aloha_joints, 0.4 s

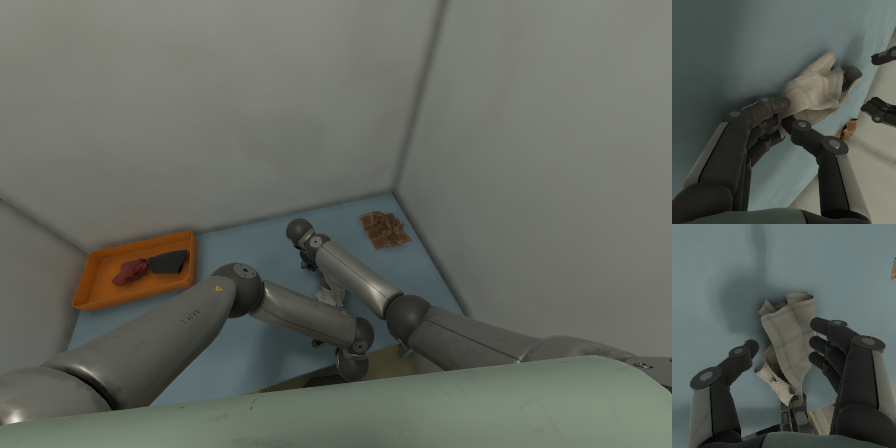R joints 27 -7 -42 60 -1 -93 123, 541 -4 870, 5 -24 -97, 12 -96 25, 59, tips 0 -39 145, 23 38 147, 0 37 147, -23 37 147. L joints 50 -8 -125 81 -66 -76 12, 366 -48 828, 66 3 -75, 75 3 66, 0, tips 0 6 143, 23 -2 145, 0 -12 148, -23 -5 145. Torso joints 930. Base. Head -6 53. Camera 129 -8 1649, 60 -6 -80, -10 -100 0
[0.877, -0.137, -2.180, 1.419, -1.144, -1.327, 0.206, 0.00, 0.000, 0.006, 0.143, 0.023, -0.002, 0.145, 0.000, -0.012, 0.148, -0.023, -0.005, 0.145, 0.479, -0.131, -0.730, 1.052, -0.010, -1.616, 2.151, 0.47, 0.000, -0.039, 0.145, 0.023, 0.038, 0.147, 0.000, 0.037, 0.147, -0.023, 0.037, 0.147, 0.930, 0.000, 0.000, 0.000, -0.099, 0.919]

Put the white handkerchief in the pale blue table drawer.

[0.876, -0.137, -2.180, 1.419, -1.144, -1.328, 0.207, 0.00, 0.000, -0.002, 0.140, 0.023, -0.002, 0.144, 0.000, -0.003, 0.144, -0.023, -0.003, 0.144, 0.551, -0.171, -0.890, 0.867, 0.017, -1.585, 2.195, 0.47, 0.000, -0.039, 0.145, 0.023, 0.038, 0.147, 0.000, 0.038, 0.147, -0.023, 0.038, 0.147, 0.930, 0.000, 0.000, 0.000, -0.098, 0.919]
